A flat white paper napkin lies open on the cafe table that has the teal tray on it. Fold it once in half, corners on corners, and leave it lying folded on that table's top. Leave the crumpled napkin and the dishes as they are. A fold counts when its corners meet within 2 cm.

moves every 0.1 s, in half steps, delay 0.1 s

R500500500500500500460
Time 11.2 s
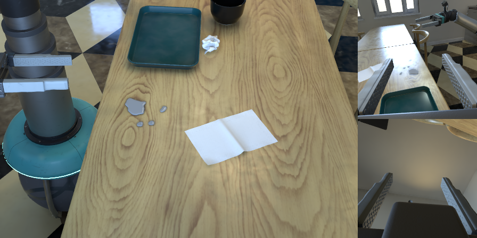C545 R457610391599508513486521597080e366627439 L490607502474508404403499526080e441623572

R510504503496498502460
R526512506489494507461
R543522509481490513500
R557530514475486516500
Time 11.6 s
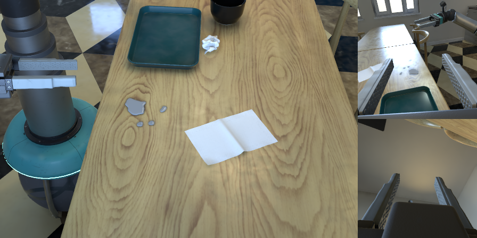C545 R460611391598512515482525595052e367627437 L490607502474508404403499526080e441623572

R563534517471486518500
R565534515470486520500
R563534513470484520500
R559534512470484520500
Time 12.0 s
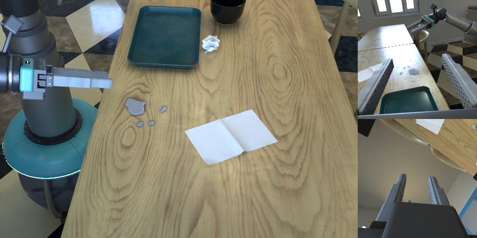C545 R474618394593529521468541585036e371626426 L490607502474508404403499526080e441623572

R557534512471484518500
R555532512471486518500
R553532510470486520500
R551532510470484520500
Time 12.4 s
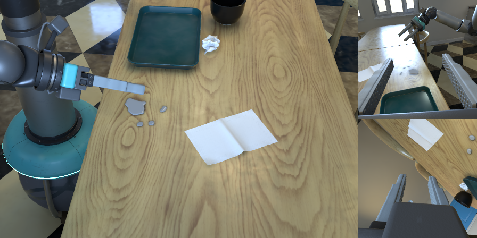C545 R487626397586546523452552571036e379623414 L490607502474508404403499526080e441623572

R549532510471484518500
R547530509471484518500
R545530509470486520500
R546530507470486520500
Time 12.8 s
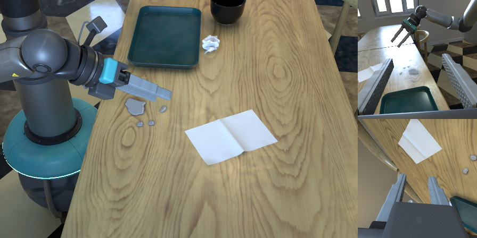C545 R497632399575563521437558552036e389618404 L490607502474508404403499526080e441623572

R544528507471484518500
R540528505471484518500
R538528503471484518500
R538526503471484518500
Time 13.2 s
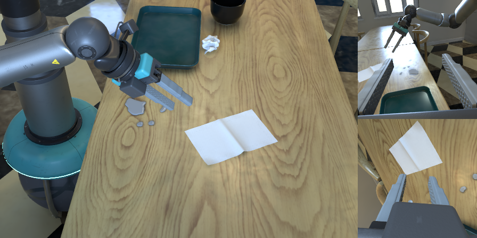C545 R507638400563576513424557531036e402612396 L490607502474508404403499526080e441623572

R536524503469484518500
R534524502469484518500
R534524502470484520500
R534524504470486520500
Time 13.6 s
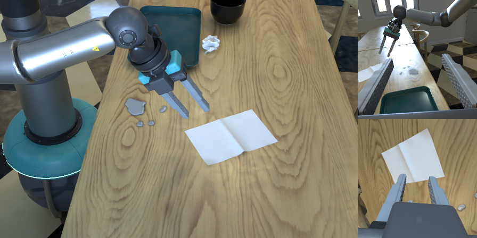C545 R515644400551586501414551509036e417608395 L490607502474508404403499526080e441623572

R532522502471486518500
R528522502471484518500
R526520500471484518500
R526520500471484518500
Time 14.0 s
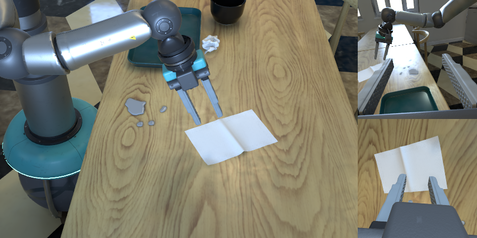C545 R521648401539591487408538490036e431607400 L490607502474508404403499526080e441623572

R526518500471484518500
R524518500471484518500
R522518498471484518500
R520516497471486518500
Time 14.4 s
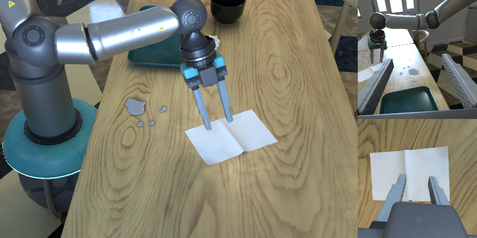C545 R527653401528592471406520472036e442606406 L490607502474508404403499526080e441623572

R518514497471486518500
R516514499475486516500
R518516499481490511500
R524522502
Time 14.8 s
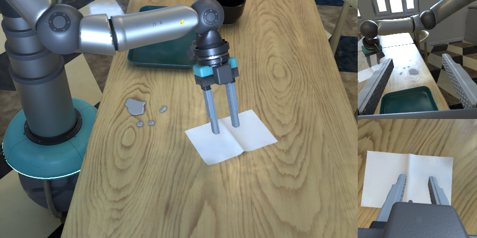C545 R530656400520588456408502461036e451604414 L490607502474508404403499526080e441623572

R520520503
hold
R502502500
hold
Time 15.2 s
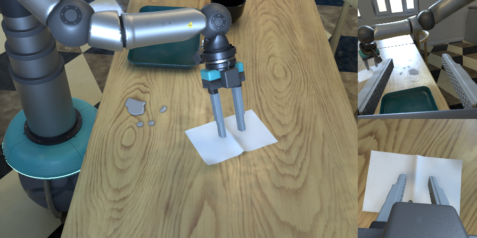C545 R534659401520587454408500460036e455603419 L490607502474508404403499526080e441623572

hold
R500502502
R502506502500502500500
R504508502
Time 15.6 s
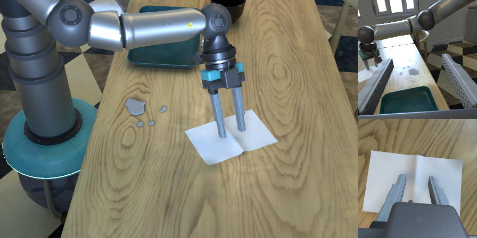C545 R534659401520587454408500460036e455603419 L490607502474508404403499526080e441623572

R506506502500502500500
R504508502500502500500
R502510500
R500510498
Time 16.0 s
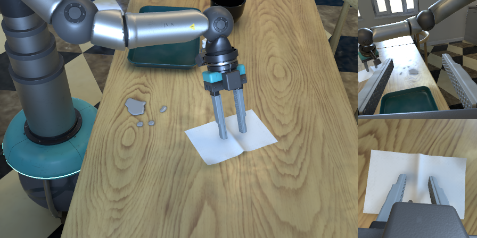C545 R535661401519587454408500462036e456603421 L490607502474508404403499526080e441623572

R500510500
R500512500
R500500500
hold
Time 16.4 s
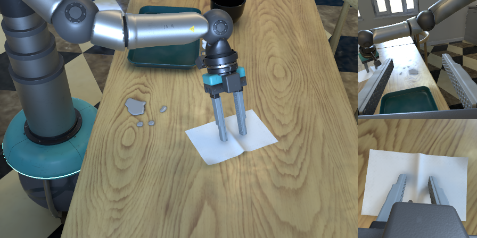C545 R535662401520587454408500462036e456603422 L489607502474508404403499526080e441623572

hold
hold
hold
hold
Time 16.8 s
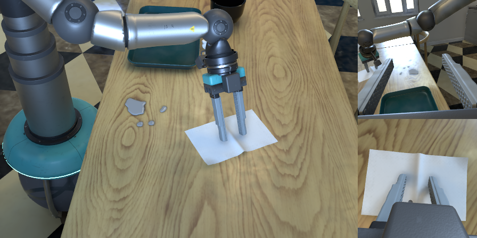C545 R535662401519587454408500461036e456603421 L490607502474508404403499526080e441623572

R500500500500500500497
R500502500
R500504500
R500506500500500500497
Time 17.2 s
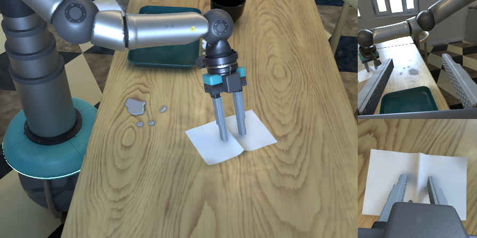C545 R535662401519587454408500461033e456603421 L490607502474508404403499526080e441623572

R500508500
R498508500500500502497
hold
R498508500500500502497
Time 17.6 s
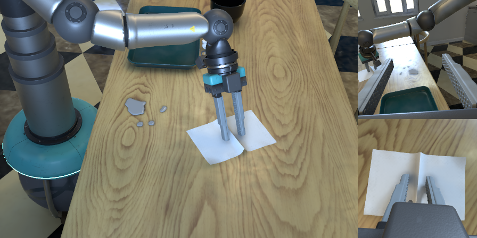C545 R535662401519587454408500461027e456603422 L490607502474508404403499526080e441623572

hold
R498508500500500500497
hold
R496508500500502502497
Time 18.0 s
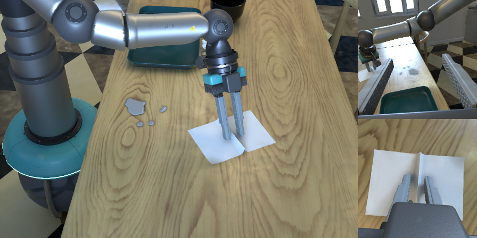C545 R535662401520586453408501461022e456603422 L490607502474508404403499526080e441623572

hold
hold
hold
hold
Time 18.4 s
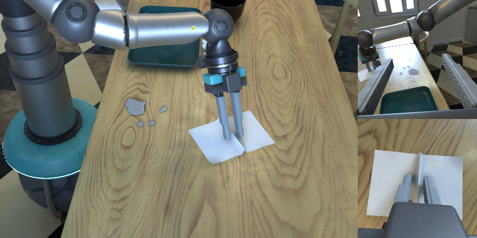C545 R535662401519586453407500462019e457603422 L490607502474508404403499526080e441623572

hold
hold
R500500500500500500497
R498498500502500502500
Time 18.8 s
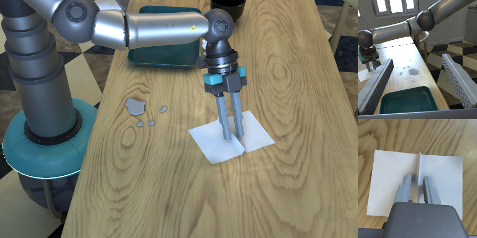C545 R535662401519586453407500462019e457603422 L490607502474508404403499526080e441623572

R498498500
R498498500500500500497
hold
R500500500500500500497
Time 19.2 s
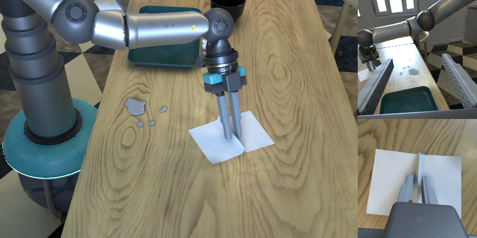C545 R534662401519586453408500462013e456603422 L490607502474508404403499526080e441623572

hold
R502500500500500500497
R500500500
R500500500500500500497
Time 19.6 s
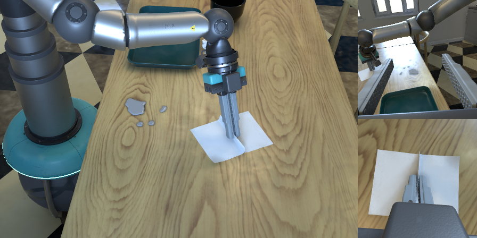C545 R535662401519586453407500462003e456603422 L490607502474508404403499526080e441623572

hold
hold
R500472502505498492500
R502448502509498483500
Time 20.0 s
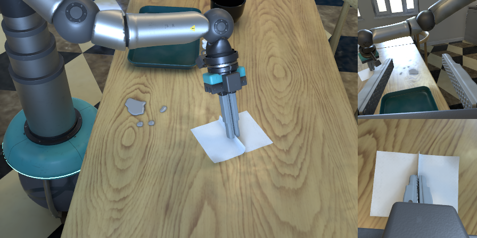C545 R535662401519587454408500462002e456603422 L490607502474508404403499526080e441623572

R504444500512500473508
R508454503514500469500
R512462505514500467500
R516468507514500467500
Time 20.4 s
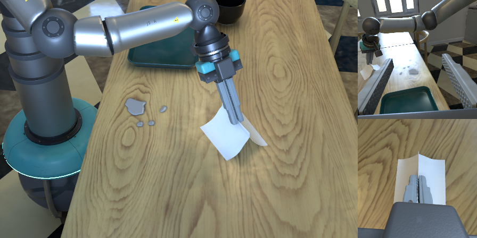C545 R536651401535585461409519462002e449605412 L490607502474508404403499526080e441623572

R519476509514500467500
R521480510514500467500
R521484510515500465500
R523486512515500465500
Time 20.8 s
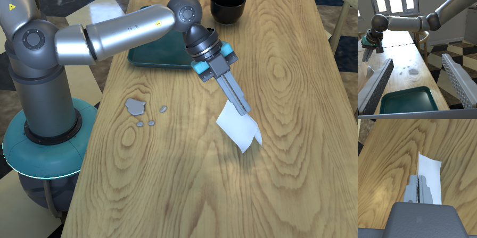C545 R540645403557576470419548466002e441608408 L490607502474508404403499526080e441623572

R525486512515500465500
R529488512515500465500e476514496
R529490512514500467500e482516503
R531492512514500469500e487520511
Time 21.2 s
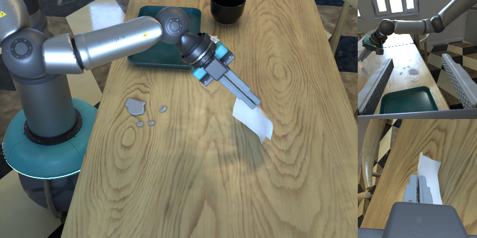C545 R546642405575562477434570472002e435612406 L490607502474508404403499526080e441623572

R529496514512500471500e491522517
R525498512510500475500
R514500507
R506500502502500496500
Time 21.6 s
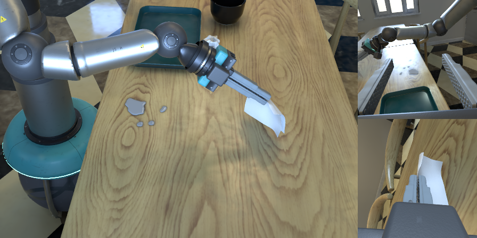C545 R551641408586548482449583479002e433616409 L490607502474508404403499526080e441623572

hold
hold
hold
hold
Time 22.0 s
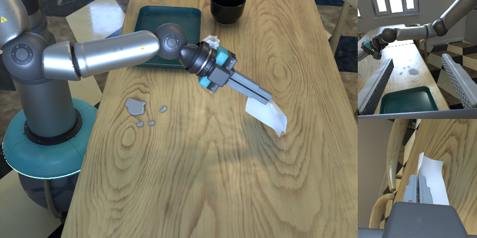C545 R552641408586547482450584479002e433616410 L490607502474508404403499526080e441623572

hold
hold
hold
hold
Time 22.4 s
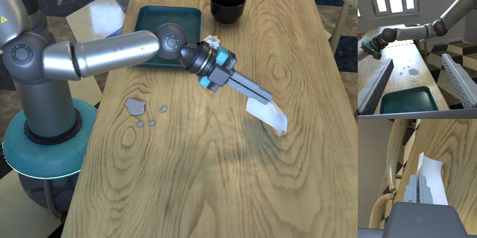C545 R552641408586548482449584479002e433616410 L490607502474508404403499526080e441623572

R484504493500500498500
R467510486
R447516478
R438518473
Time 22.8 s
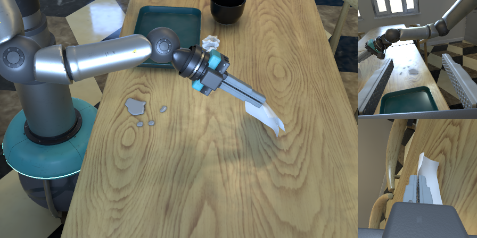C545 R547642406587547482450584479002e429617408 L490607502474508404403499526080e441623572

R432518471498500502500
R430516471498500504500
R430518471498500506500e438482465
R430524471497500510500e444476466
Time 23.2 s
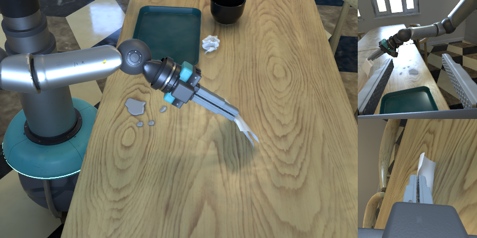C545 R532646400586548482449583478002e416617402 L490607502474508404403499526080e441623572

R432532471493500518500e456472469
R434538471490502525500e470468470
R447540478488500529500
R461538483488500527500
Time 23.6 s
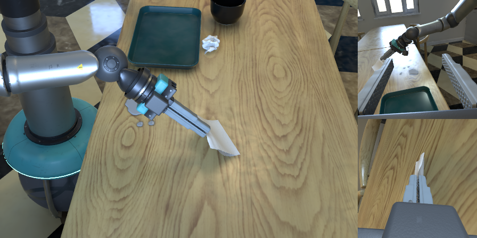C545 R519652394580557479440576475002e406611395 L490607502474508404403499526080e441623572

R475530488490500521500
R484522493493500516500
R492512495
hold
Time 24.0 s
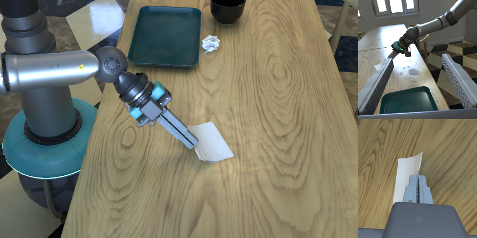C545 R513659392569567474428562469002e406608393 L490607502474508404403499526080e441623572

hold
hold
R500500502500500500518
hold
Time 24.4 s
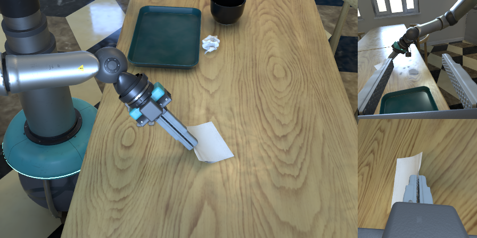C545 R513659392569568474428562469002e406608393 L490607502474508404403499526080e441623572

R500500500
hold
R496492502
R483478509502502502500
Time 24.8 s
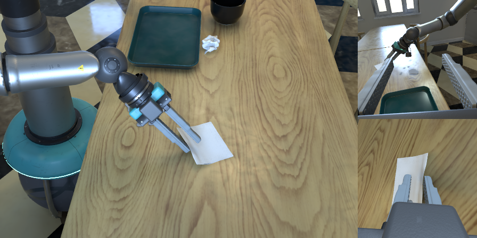C545 R513659392569568474428562469020e406608393 L490607502474508404403499526080e441623572

R471458512
R467436514
R469426512
R475426508
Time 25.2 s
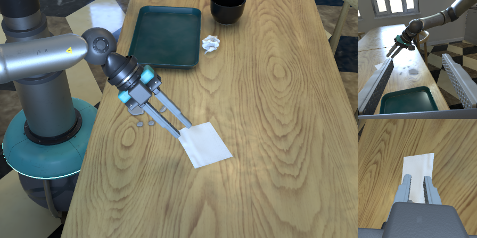C545 R507648394568568474427562470020e403603389 L490607502474508404403499526080e441623572

R484436505500500502500e494446473
R492450501
R498466502
hold
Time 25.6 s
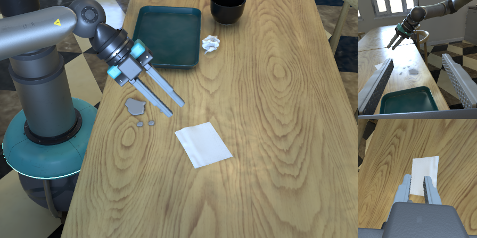C545 R504635395568569474427561470020e401592384 L490607502474508404403499526080e441623572

R500496500
hold
hold
hold
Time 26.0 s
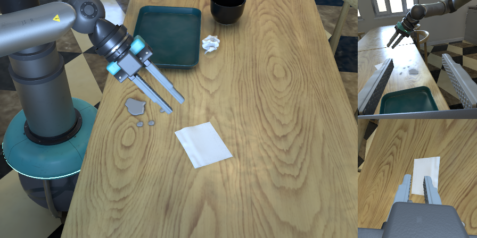C545 R504634396568569474427561470020e401591384 L490607502474508404403499526080e441623572

hold
hold
hold
hold
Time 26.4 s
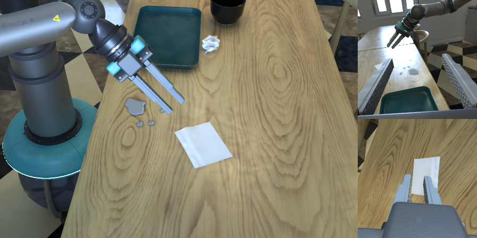C545 R504634396568569474427561470020e401591384 L490607502474508404403499526080e441623572

hold
hold
hold
hold
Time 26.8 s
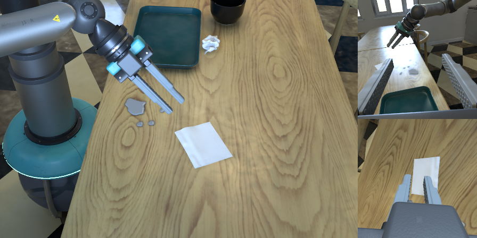C545 R504634396568569474427561470020e401591384 L490607502474508404403499526080e441623572

hold
hold
hold
hold
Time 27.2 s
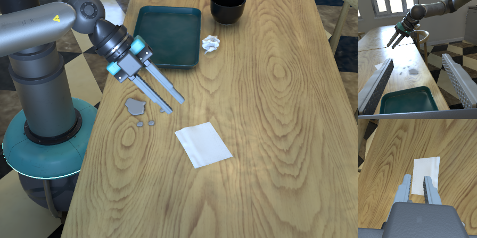C545 R504634396568569474427561470020e401591384 L490607502474508404403499526080e441623572

done
